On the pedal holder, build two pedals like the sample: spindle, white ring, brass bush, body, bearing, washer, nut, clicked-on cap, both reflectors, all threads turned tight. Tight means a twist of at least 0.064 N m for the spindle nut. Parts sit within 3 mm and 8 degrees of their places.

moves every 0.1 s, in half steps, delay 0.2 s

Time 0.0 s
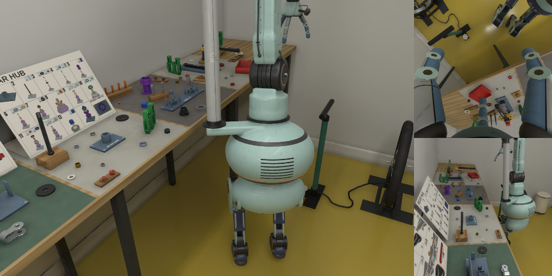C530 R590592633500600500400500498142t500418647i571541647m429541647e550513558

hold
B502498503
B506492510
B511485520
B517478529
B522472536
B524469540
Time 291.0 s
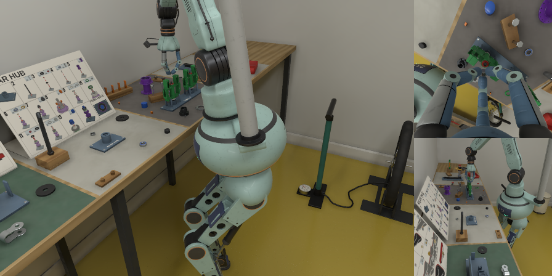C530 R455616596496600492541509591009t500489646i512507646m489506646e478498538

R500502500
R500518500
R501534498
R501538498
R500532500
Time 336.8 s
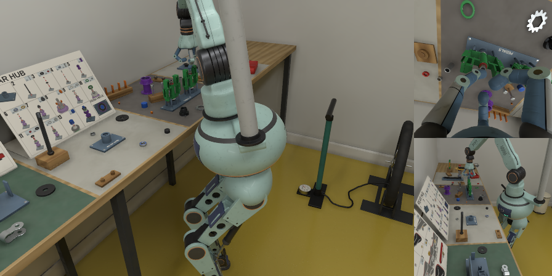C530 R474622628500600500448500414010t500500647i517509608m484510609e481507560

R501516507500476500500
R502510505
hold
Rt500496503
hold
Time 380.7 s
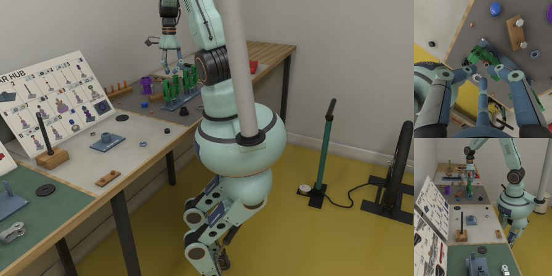C530 R455615596495598480532520593018t500481647i514508647m486508647e477500544

R500500500500498500500t500511496i489493493m511494493
Rt500501500i499500500m501500500
Rt500503499i496498498m504498498
Rt500496503i507505504m493505504
hold
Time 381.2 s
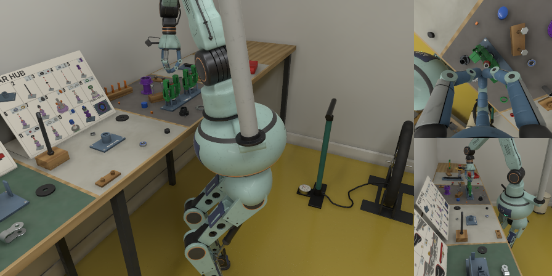C530 R455615596495598480524521595003t500488644i508504644m493504644e477500544

hold
hold
hold
hold
hold
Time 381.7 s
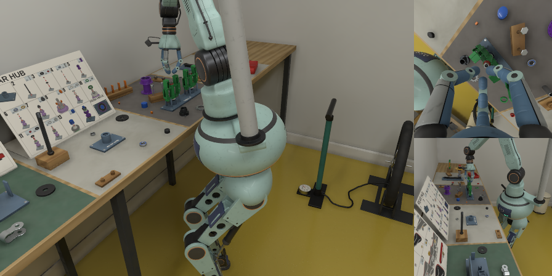C530 R455615596495598480524521595015t500485647i514507647m487508647e477500544

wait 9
R501508503495512502500
R503514503489524504500
R504518506487528505500
R504520506489528506500
R505530504489524506500
R503538503491518505500
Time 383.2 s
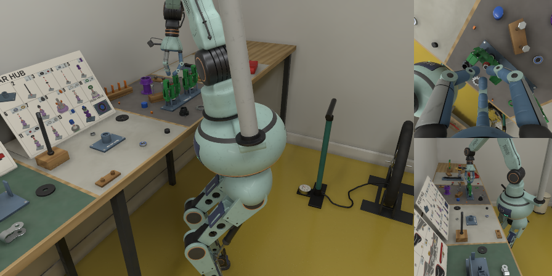C530 R455619597487595473541530586015t500485647i514507647m487508647e478502550

R501538503495510502500
R502532501
R501518498
hold
R500500500
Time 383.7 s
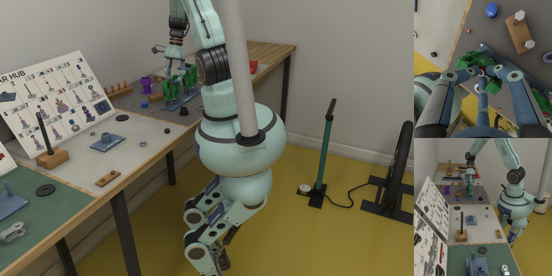C530 R456627598483594470547535581015t500484647i514508647m487508647e477506557

Ri496498500m504497500
hold
Ri495498500m504497500
Rt500507497i492496496m508496496
Rt500522488i475486481m525486481
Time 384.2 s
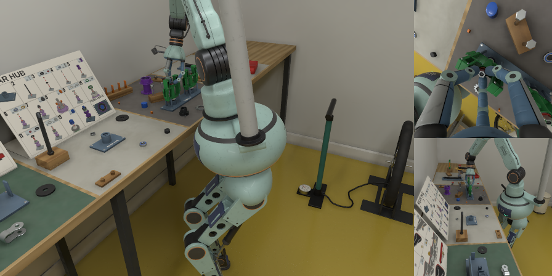C530 R456627598483594470547534581013t500484647i512506647m488506647e477506557

Rt500533477i463479463m538479462
Rt500529480i467481468m534481468
Ri471483471m530483471
Rt500527481i470483471m530483470
Rt500528480i470483470m531482469
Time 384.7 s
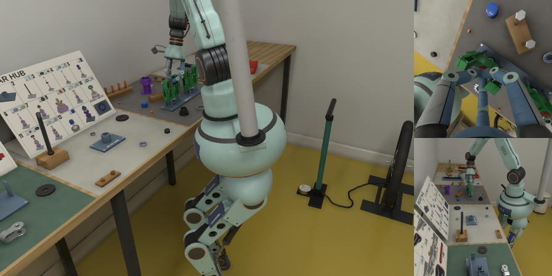C530 R456626598483594470547534581000t500489645i505503643m494503644e477506556

Ri469482468m532482468
Rt500529479m532482467
Rt500530478i468482466m533481466
Rt500530477i467481465m533481465
R500504500500502500500i467481464m534481463
R501504498500510500500t500531476i466481463
R501504498500518500500
R501504498501520498500
R501504498501520498500
R501504498500522500500
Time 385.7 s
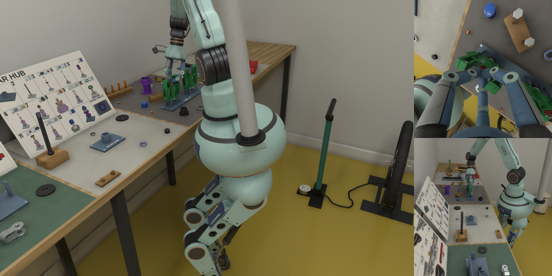C530 R456626598480594472553535577000t500489645i506503643m495503643e478505556

R501504498500524500500
R501504498502522501500
R499504497502522501500
hold
hold
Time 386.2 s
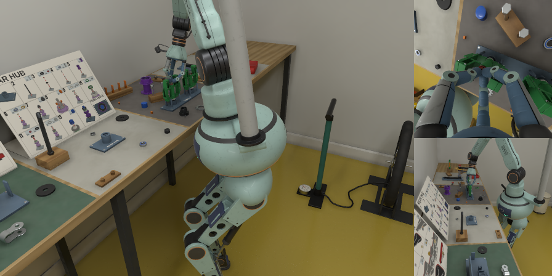C530 R456626597475594476566534567001t500488645i508502644m496504643e479504554

R497506501500504500500
hold
Rm532479464
Rt500524484i471486475m525483476
R497504501t500509495i488496493m507493494
R497494501t500498501i503505502m492502503
R497482501503502499500t500496502i505507503m489503504
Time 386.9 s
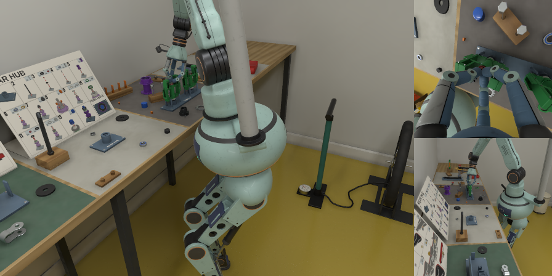C530 R457626597475594477569534564001t500488645i508502644m496505643e479504554

R496470498508496493500t500495502i507508503m489503504
R495464496515490487500t500497501
R494466495518488484500i502501500m498501500
R494468495518486484500m501500500
R494468495519484482500m502500499
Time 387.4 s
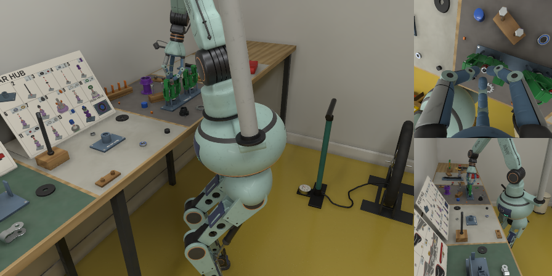C530 R456620597482597483568525569017t500484647i514509647m485508647e479499544

R495468496517486483500i499499500
R496480498509492491500
R497494501503498497500
R499500502
hold
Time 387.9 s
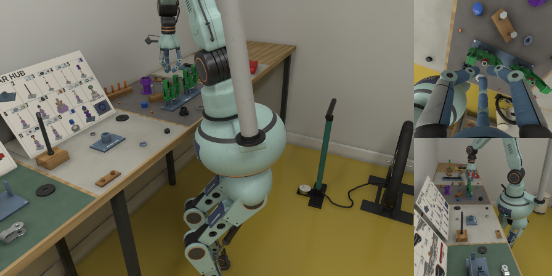C530 R455613596495600495562507578015t500484646i514508647m487508646e479497535

hold
hold
R512486521497492501500
R527472546493482501500
R543484573490474502500
R552506592489468504500
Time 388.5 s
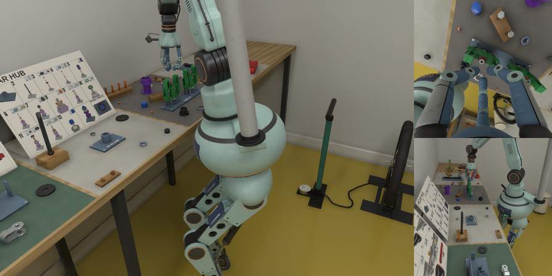C530 R458610601495600492557509582015t500484646i513508647m487508646e480497538

R557520601489464506500
R555526596490464507500
R547524579493470506500
R534518555495480502500
R516508527497490501500
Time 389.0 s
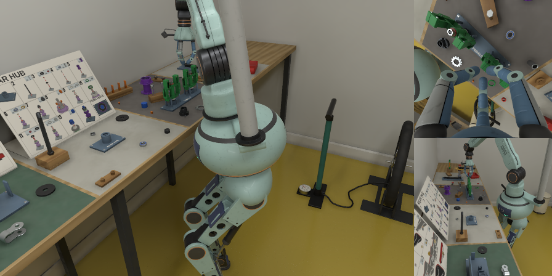C530 R472614625494598481529520594015t500484646i513508647m487508646e483508563

R505502509
R500500500
hold
hold
hold
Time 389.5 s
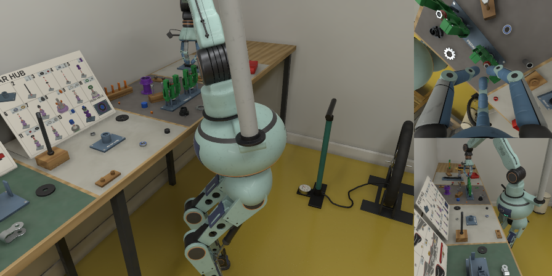C530 R474615628495598480524521595015t500484646i513508647m487508646e483510567

R502514505490496502500
R502530510480494504500
R503544512480494504500
R501546507488498503500
R499538502
R500528500
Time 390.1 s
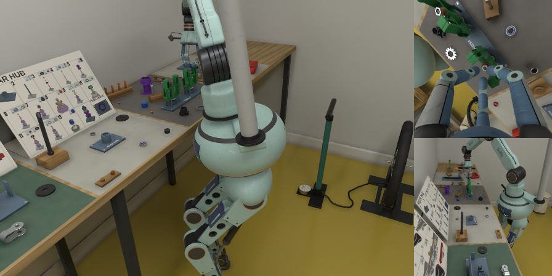C530 R474622630493595468520532592015t500485646i513508647m487508646e484519577

R500516500500498500500
hold
R500500500500500500500
Ri496497500m504498500
hold
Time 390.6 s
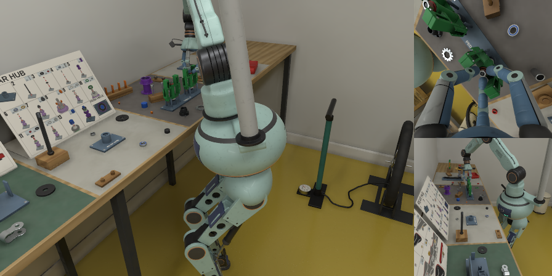C530 R474627630493594467520534592015t500484646i513508647m487508646e483521578

Ri495497500m504498500
Ri500500499m505497500
hold
Rt500508496i488493493m510495494
Rt500519490i473485482m522488483
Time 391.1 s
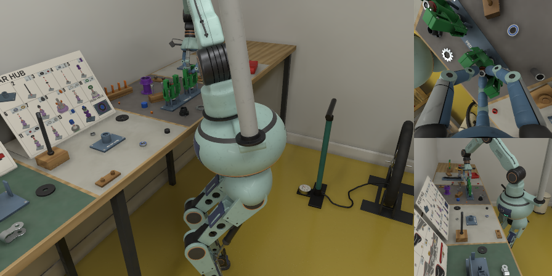C530 R474627630493594467520534592013t500483647i513507647m490505648e483521578

Rt500524486i468482476m528484476
Rt500526484i465481471m532483471
Rt500526483i462479466m535482467
Rt500528480i466479464m534484467
Rt500530477i464478459m536483462
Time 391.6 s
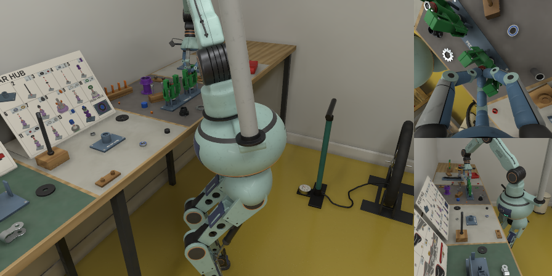C530 R474626630493594467520534592001t500489644i506505645m493500644e483521578

hold
hold
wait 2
R500504500500502500500
R503504499500508500500
R503504499501516498500
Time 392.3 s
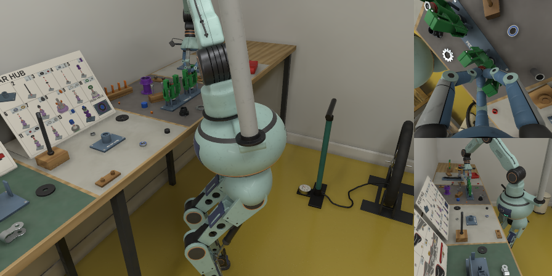C530 R474626630492594467520534592001t500489644i505505645m493500644e484521578

R503504499501520498500
R502504501501522498500
R502504501500522500500
R501504498500520500500
R503504499501520498500
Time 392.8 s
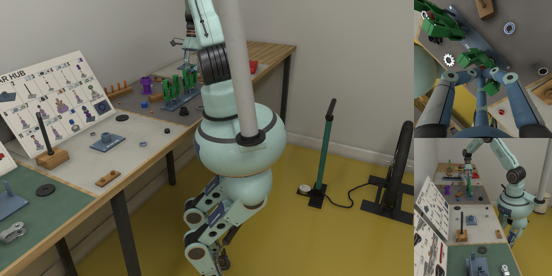C530 R475626630487594468534534588001t500489644i506505645m493500643e485520578

R503504499501522498500
R501504498500522500500
R501504498500522500500
R501504498501522498500
R501504498501522498500
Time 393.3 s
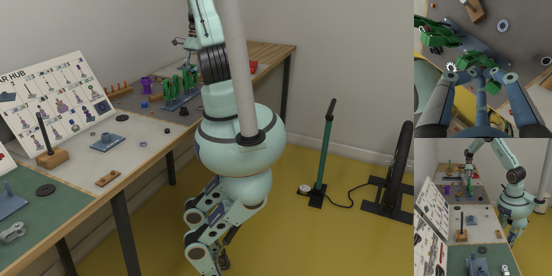C530 R475626630481594471550535580001t500489644i506504645m493500643e487518577

R501504498500522500500
R500504500500524500500
R500504500500524500500
R500504500500522500500
hold
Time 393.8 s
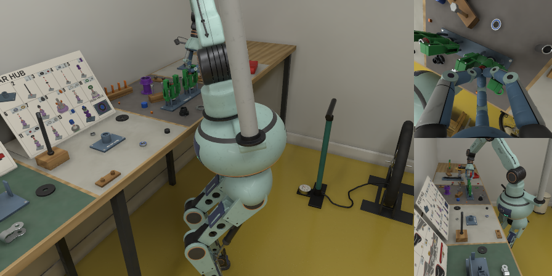C530 R475626629477594475564534569001t500488645i508504645m494501643e488516575

R497504501502508501500
R497504501502506501500
hold
R497504503m534482463
Rt500524484i468484471m527486475
